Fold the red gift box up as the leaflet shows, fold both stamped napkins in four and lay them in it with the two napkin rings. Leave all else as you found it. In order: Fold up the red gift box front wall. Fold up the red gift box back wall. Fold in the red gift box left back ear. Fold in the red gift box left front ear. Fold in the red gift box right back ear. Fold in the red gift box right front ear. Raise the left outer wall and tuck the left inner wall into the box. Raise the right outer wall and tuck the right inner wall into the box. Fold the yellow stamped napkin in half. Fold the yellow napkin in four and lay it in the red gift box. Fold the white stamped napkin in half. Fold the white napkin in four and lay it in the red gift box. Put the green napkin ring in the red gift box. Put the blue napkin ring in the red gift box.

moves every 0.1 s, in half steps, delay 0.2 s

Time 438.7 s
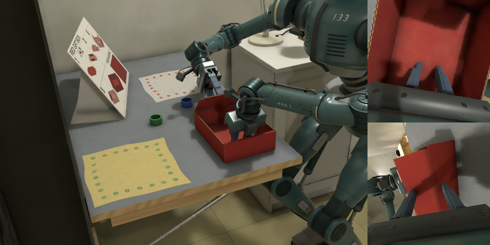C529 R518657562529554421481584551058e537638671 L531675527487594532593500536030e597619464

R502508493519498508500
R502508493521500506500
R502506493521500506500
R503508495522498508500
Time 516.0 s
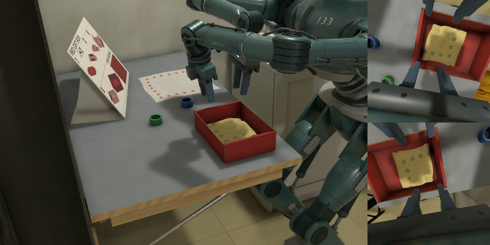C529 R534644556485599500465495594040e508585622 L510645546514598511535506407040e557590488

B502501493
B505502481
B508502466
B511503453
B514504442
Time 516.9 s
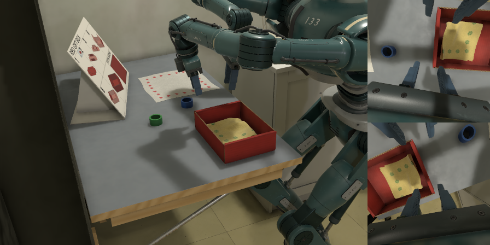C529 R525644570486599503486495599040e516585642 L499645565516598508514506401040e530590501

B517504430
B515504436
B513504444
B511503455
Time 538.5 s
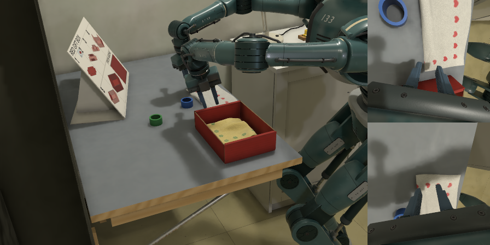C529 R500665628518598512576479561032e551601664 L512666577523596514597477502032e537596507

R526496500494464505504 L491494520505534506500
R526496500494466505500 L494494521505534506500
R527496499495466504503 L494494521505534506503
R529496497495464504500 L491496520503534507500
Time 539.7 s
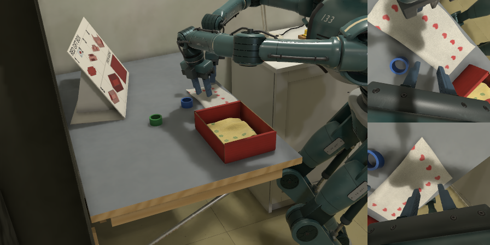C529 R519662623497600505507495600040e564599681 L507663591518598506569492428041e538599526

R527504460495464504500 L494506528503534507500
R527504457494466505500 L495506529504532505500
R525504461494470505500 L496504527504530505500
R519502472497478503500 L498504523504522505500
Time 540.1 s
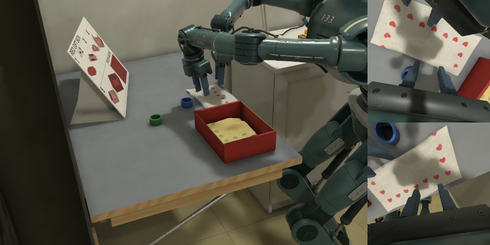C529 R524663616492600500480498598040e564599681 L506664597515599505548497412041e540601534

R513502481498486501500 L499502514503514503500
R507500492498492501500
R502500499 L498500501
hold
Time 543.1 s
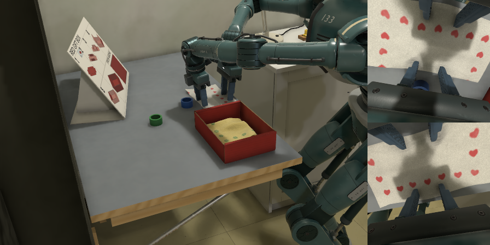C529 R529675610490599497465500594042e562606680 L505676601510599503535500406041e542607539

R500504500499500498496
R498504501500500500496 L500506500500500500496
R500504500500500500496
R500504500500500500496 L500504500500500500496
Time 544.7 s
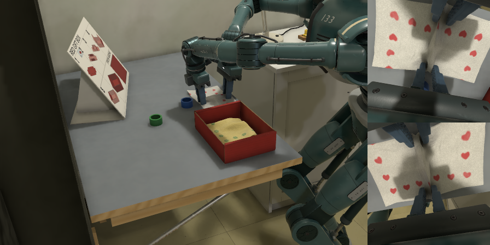C529 R529675610490599496465500594012e563606680 L505676601510599503535500406012e542607538

R498504501500500500497
L500504500500500500497
R500504500500500500497
L498504501502500499497
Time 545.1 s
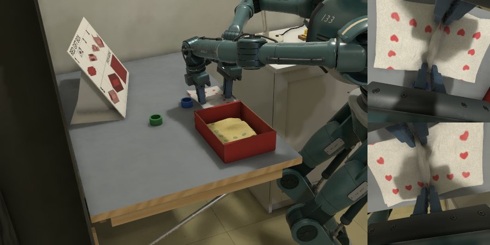C529 R529675610490599496465500594007e563606680 L505676601509599503535500406005e542607538

hold
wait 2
R500504500499500498506
L500506500500500500506
hold
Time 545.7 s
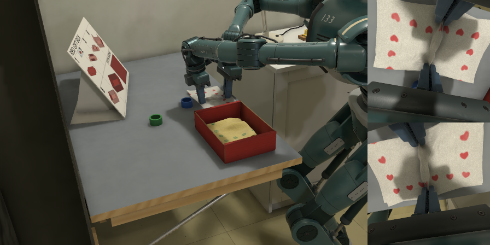C529 R529675610489599496465500594004e563606680 L505676601510599504535500406003e542607538

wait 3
R500498500 L499498498
R500490500 L499492498
R500476500 L500476500
R500462500 L500462500
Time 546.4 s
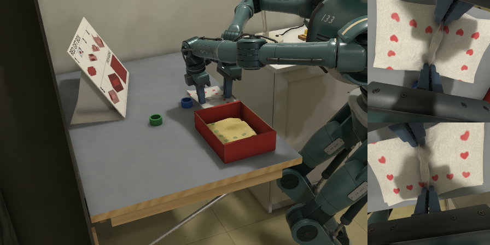C529 R529675610490599496465500594004e563605680 L505676601510599504535500406003e541607538

R498454501 L499454498
R497452500 L499452498
R499450498e499470496 L500450497
R499448496502500499500 L500448497e499464498
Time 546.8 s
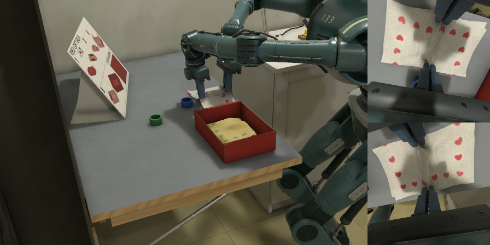C529 R529667611490599496465500594004e563601681 L505667600510599504535500406003e541602536

R497448497 L499448496
R496448495 L496448495
R495448494 L495448494
R494446489 L494446489
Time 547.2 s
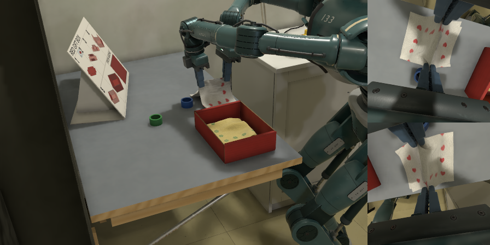C529 R528655610490599496465500594004e563595680 L505656600510599504535500406003e541595535

R493448482 L492448483
R493454475 L490456475
R489466468 L489466465
R488472456 L489472458
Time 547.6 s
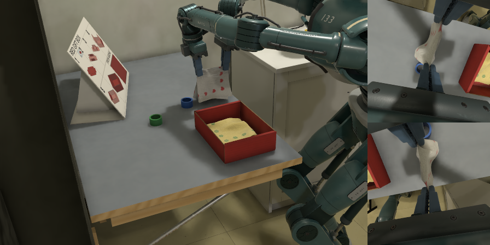C529 R527644607490599496465500594004e561590677 L503645597510599504535500406003e541590532

R487478449 L487478452e494480458
R487482446 L486482447
R487484449 L486484447
R488484453 L489484452
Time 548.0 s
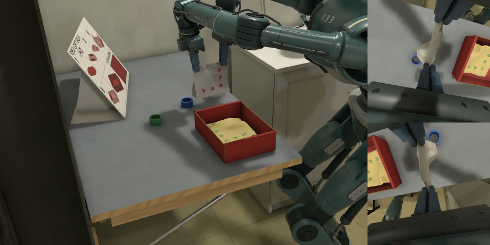C529 R524638597491600496465500594004e555587667 L501639587510599504535500406003e539587523

R492488465 L492488465
R495494478 L495492478
R497498490 L497498490
L497500497498500501500
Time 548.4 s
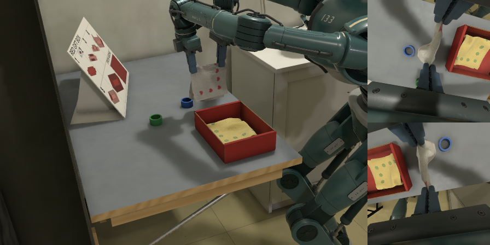C529 R522635588491599496465500594004e551586660 L499636578510599504535501406003e539585516

hold
hold
hold
hold
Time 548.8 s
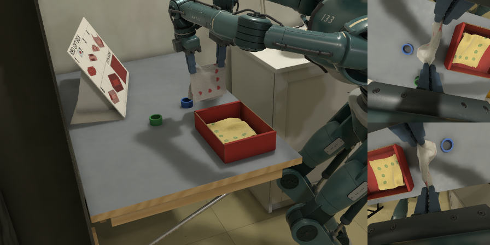C529 R522635587491599496465500594004e551586660 L498636577510599504535500406003e539585516

hold
hold
hold
hold
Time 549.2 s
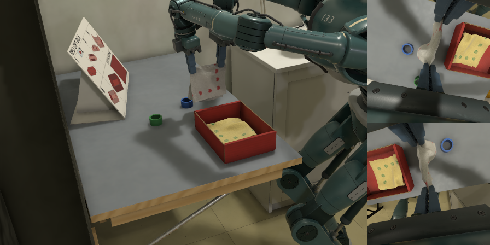C529 R522635587491599496465500594004e551586660 L498636577510599504535500406003e539585516

hold
hold
R502502493 L502502493
R506502485501502502500e497488487 L506504485
R510506471 L512506470503500500500
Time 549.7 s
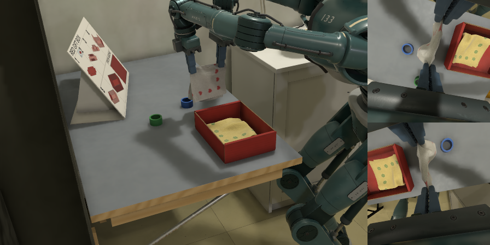C529 R522635587491599496465500594004e551586660 L498636577510599504535500406003e539585516

R516508459501500502500 L514506457e502494445
R518510452503500500500 L515508452503500500500e503494441
R518510449503500500500 L517510451e507498438
R517512451503500500500 L518510449503500500500e508502437
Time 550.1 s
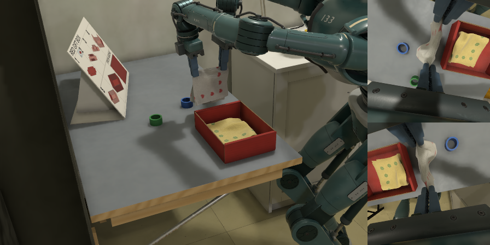C529 R525637580490599497465499594004e548584653 L501637570509599505535501406003e539585505

R518512452 L517512451503500500500e511504440
R516514453501500502500 L516514453503500500500
R516516456504500502500 L516516456503500500500
R516520459504500502500 L514518457503500500500
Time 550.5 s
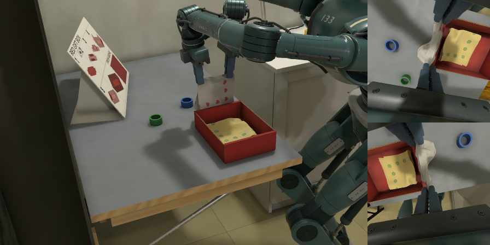C529 R528639570489599499466497594004e545584642 L505640560509599507535504406003e541586492

R516520459504500502500 L514520460504500502500
R515522462 L514522463504500502500
R514526466504500502500 L512524464504500502500
R510528468 L512526467e517508461
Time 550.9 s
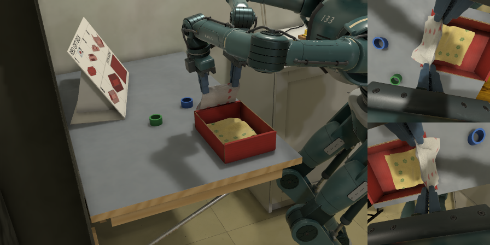C529 R531643562488599502466494594004e544584635 L508643552508599510535506407003e544588483

R510528468504498502500 L510528468503500500500e515508467
R510528471 L510528471504500502500
R511530473504500502500 L509530472
R510530474 L510530474503500500500
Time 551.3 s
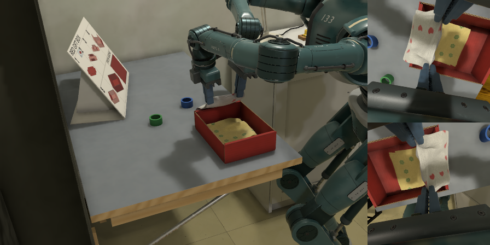C529 R534649553487599505465490593004e543587624 L511650544507599513535509407003e548591473

R510530477503500500500 L508530475503500500500
R508530478503500500500 L507530477504500502500
R508528478503500503500 L508530478
R509526480503500503500 L508528478503500500500
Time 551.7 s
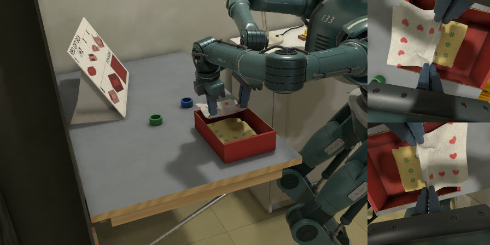C529 R536656548486599508465488593004e543590617 L513656538506599515535512407003e551595467

R508526481503500500500 L506526479503500500500
R508526481 L506526482
R506524482501500502500 L506524482501500502500
R506522482501500502500 L506522482503500503500
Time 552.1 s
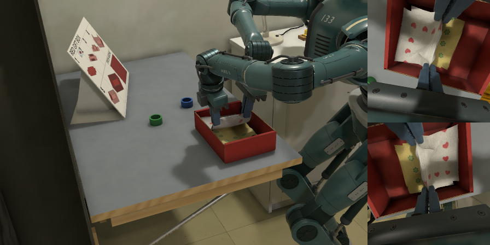C529 R538661544485598510466486593004e543592612 L514662534505598517535514407003e554597464

R508520481503500500500 L506520482504500502500
R506520482503500500500 L506520482e515500483
R507520484504500502500 L506520482503500500500e515504483
R506518485 L506516482e516506482
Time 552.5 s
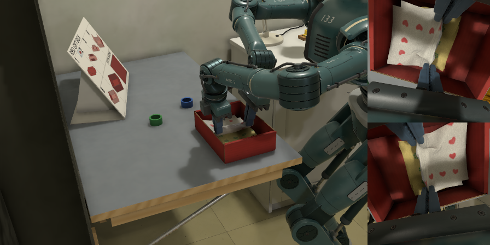C529 R539666539485598512466484593004e544596605 L516667530504598519535517408003e557600459

R506516485501500502500 L506516485503500500500
R504512489501500502500 L504512489501500502500
R504506492 L502506493501500502500
L500504497
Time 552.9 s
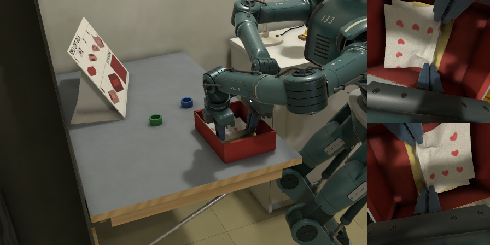C529 R541670536484598513466482592004e545598601 L517671526504598521534518408003e560601456

hold
hold
R500500500
R500502500502500499490 L499500498500500500490
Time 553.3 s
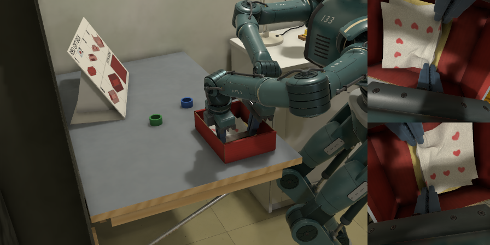C529 R541671536483598514466481592004e546598600 L518672526503598521534519408003e560602456

R500504500 L499502498
R502506499500500500518 L500506497500500500519
R502506499
hold
hold
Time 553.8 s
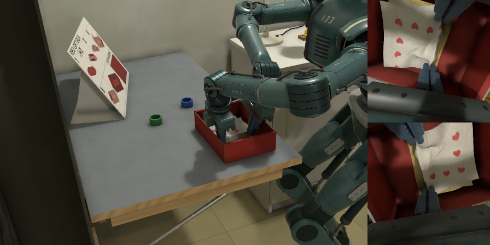C529 R541672535484598514466481592009e546599600 L518672525503598521534519408012e560602456

hold
hold
R499494498 L500496500
R500486497 L502490499
R502476496497500500500 L502478496497500500500
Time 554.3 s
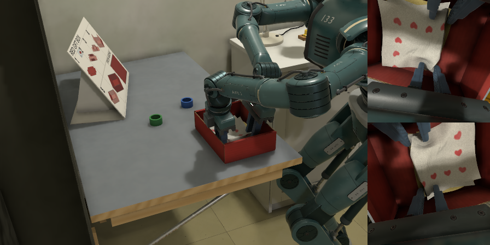C529 R541672535484598514466481592022e546599600 L518672525503598521534519408022e560602456

R502466496496500498503 L502468496496500498503
R500458497496500498500 L500462497496500498500
R498452501495500497506 L499458498496500498503
R497446505491500495500 L497450500493500498500
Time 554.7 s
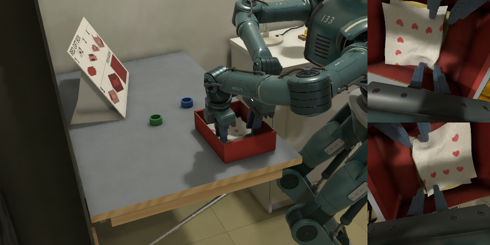C529 R541666535484598512466483593025e545595601 L518667525504598519535517408025e561599456

R493444511488500494503 L493446503492500496503e489470514
R489450519488504494500 L486448509492500496500e484468521
R484460528489510496504 L477454513492502499504
R479476540491520495500 L470470520494510502500
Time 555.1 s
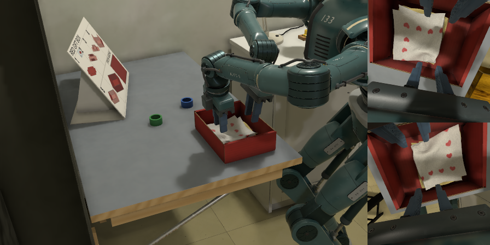C529 R540654536488599505466491593031e544590609 L517656525506599515535512407030e558594459

R473488550492530491504 L462484523498516507503
R470496555494536489500 L457494527498520510500
R470500558495536491504 L453498528498520510504
R471502560495534491500 L451500529499520511500
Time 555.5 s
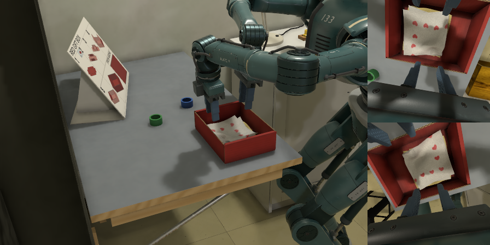C529 R535649545493600499482499598039e542590622 L510650529504599511527509404037e553592466

R470504558495534491504 L450502530499520511504
R470502558495536491500 L450502530499520511500e476494543
R470502558495536491503 L448500532499520511503
R468500559495536491500 L448500532499520511500
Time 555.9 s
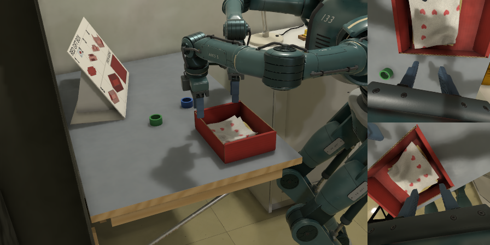C529 R530650557499600497505503600047e542592632 L500650535499600509513509401045e549592472

R467502558495534491504 L451502532498520510504
R467502555495534491500 L451502532499520511500
R468504552495534491503 L453502531499520511503
R465504549495536491500 L457506530499518511500
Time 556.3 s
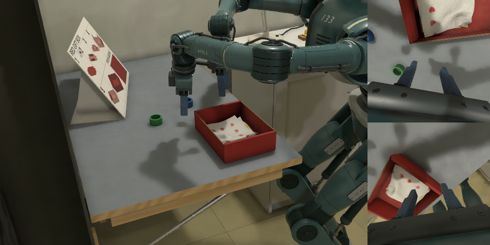C529 R522650571505600492535506594054e544594647 L488650542492599508495508400052e543592484

R461508547494536492503 L460508533498516510503
R458510544494534492500 L465512533499516508500
R456512541495534491503 L469516535499516508503
R456510538495536491500 L474520534499514508500
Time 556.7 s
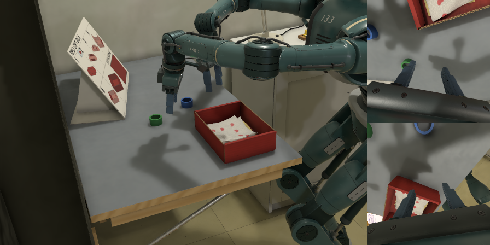C529 R514652582508599486559507581060e547597655 L478652549486599508481506402058e539595493

R456510538494536492503 L478522536499512506503
R456512541494534492500 L481524536499510506500
R455514539495534491500e505506509 L481524536499512508503e495506538
R455516539495534491500 L484524534499512508500e495510535
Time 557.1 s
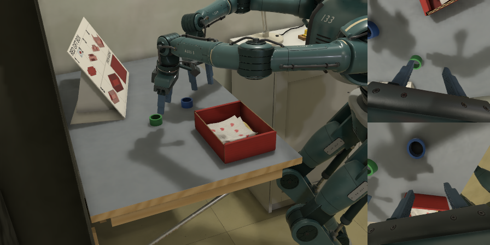C529 R504654590511597479578505562066e548600658 L473656557482598509471504404064e538598502

R458520537495532494503 L484522531499510506500e496514537
R462528533496524495500 L485522530498510504500
R469532525497516497500 L486516527499508506503
R477526516499510498500 L491514520501506504500
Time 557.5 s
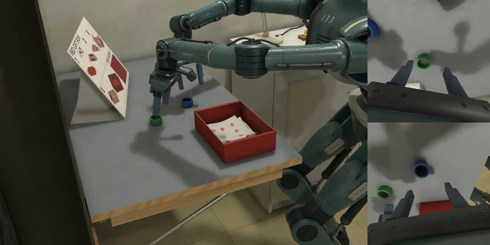C529 R495658598511596473591501541069e548603659 L469661564479597510463501407067e537601510

R486518511499506498500 L494508512500504503500
R494508505 L498504507
hold
hold
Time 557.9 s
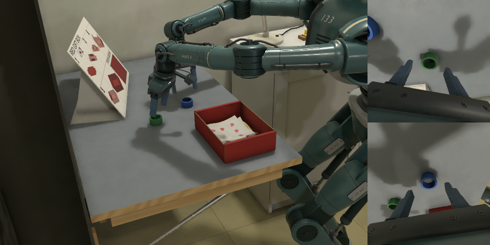C529 R491663602511595471594500535069e548605658 L467664568477597510459500409070e537602514

hold
R502504499 L497504500
R502510496 L494510499
R502520493 L493520501
